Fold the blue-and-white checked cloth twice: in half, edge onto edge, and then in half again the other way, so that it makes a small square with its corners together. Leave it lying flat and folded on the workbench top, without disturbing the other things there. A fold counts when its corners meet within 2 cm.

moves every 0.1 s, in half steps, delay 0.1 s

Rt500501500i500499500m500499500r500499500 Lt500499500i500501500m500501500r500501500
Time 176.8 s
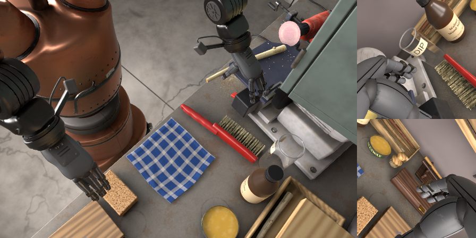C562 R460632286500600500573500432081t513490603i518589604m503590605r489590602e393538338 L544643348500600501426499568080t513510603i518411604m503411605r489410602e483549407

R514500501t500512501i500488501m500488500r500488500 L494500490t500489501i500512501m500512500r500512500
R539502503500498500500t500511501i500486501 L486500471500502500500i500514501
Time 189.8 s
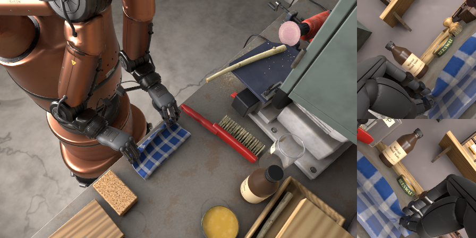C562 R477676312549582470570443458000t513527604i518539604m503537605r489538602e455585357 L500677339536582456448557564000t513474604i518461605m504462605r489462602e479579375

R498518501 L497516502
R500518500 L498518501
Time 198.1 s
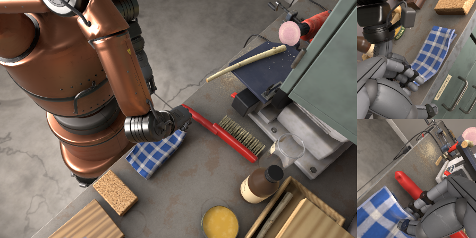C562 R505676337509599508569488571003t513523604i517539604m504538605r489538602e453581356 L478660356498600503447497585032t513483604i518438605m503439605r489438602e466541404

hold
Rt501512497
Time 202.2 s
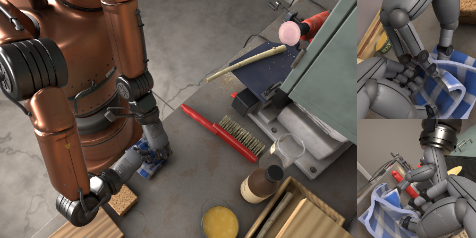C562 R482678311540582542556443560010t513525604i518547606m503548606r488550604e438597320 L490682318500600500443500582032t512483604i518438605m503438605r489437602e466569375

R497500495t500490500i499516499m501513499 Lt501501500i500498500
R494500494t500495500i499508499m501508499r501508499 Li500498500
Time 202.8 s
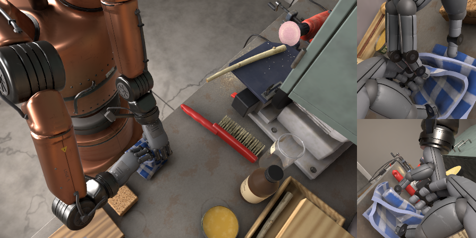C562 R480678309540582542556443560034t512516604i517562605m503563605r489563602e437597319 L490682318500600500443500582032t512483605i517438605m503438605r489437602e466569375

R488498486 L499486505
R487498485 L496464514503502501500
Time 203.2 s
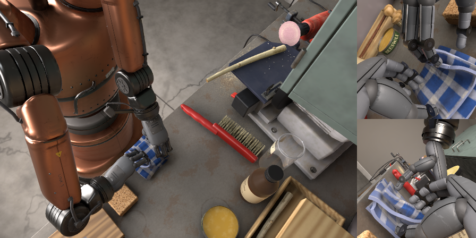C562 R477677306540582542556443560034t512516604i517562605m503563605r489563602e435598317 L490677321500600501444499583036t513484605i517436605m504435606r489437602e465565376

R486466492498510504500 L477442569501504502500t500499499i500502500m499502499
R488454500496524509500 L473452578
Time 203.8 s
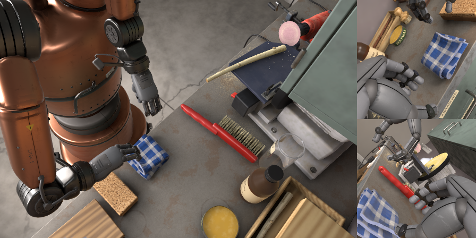C562 R471663307540588526576452545034t512516604i517562605m503563605r489563602e433574325 L481662348499600502447497585033t513483604i517438605m503437605r489437602e465544398

R469462534493532511500 L484488553501502502500
R463464540493532511500 L487492538
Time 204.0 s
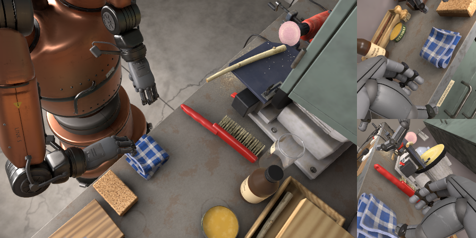C562 R469659309539590521581456539034t512516604i517562605m503563605r489563602e432570328 L480661352498600503447497585033t513483604i517438605m503437605r489437602e465543400

R462470543495528512500 L491496521
R466476541496524509500e480444546
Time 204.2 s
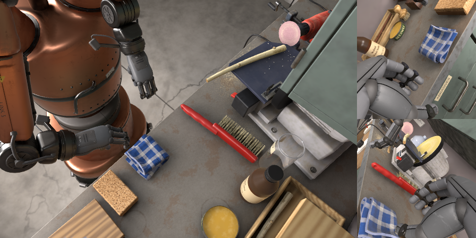C562 R464655315536592512588461528034t512516604i517562605m503563605r489563602e428557336 L478660356498600503447497585033t513483604i517438605m503437605r489437602e466541404

R473484534497518506500
R482490524499512505500
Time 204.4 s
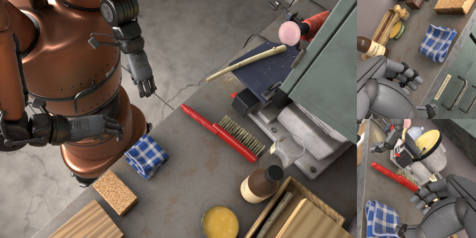C562 R461653319535593508591464521034t512516604i517562605m503563605r489563602e426552340 L478660356498600503447497585033t513483604i517438605m503437605r489437602e466541404

R489494513498506504500
L500498500
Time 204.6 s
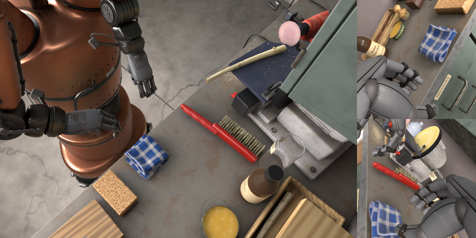C562 R459652320534594506592466519034t512516604i517562605m503563605r489563602e425550342 L478660356498600503447496585033t513483604i517438605m503437605r489437602e466541404

hold
R500500500
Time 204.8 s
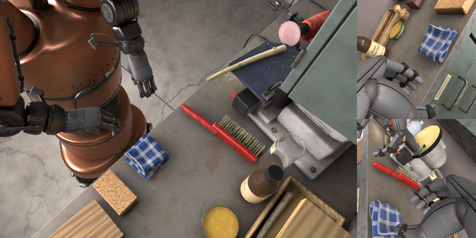C562 R459652320534594506592466519034t512516604i517562605m503563605r489563602e425550342 L478660356498600503447496585033t513483604i517438605m503437605r489437602e466541404

hold
hold
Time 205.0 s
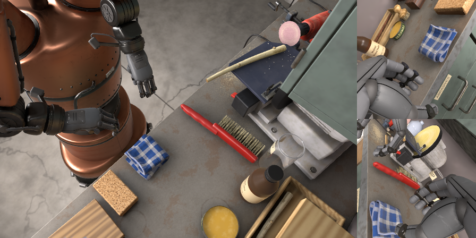C562 R459652320534594506592466519034t512516604i517562605m503563605r489563602e425550342 L478660356498600503447496585033t513483604i517438605m503437605r489437602e466541404

hold
hold
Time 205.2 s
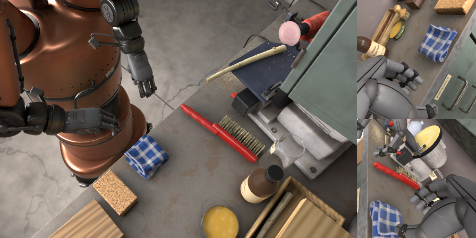C562 R459652320534594506592466519034t512516604i517562605m503563605r489563602e425550342 L478660356498600503447496585033t513483604i517438605m503437605r489437602e466541404

hold
hold
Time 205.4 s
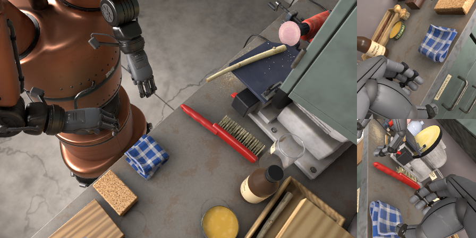C562 R459652320534594506592466519034t512516604i517562605m503563605r489563602e425550342 L478660356498600503447496585033t513483604i517438605m503437605r489437602e466541404

done
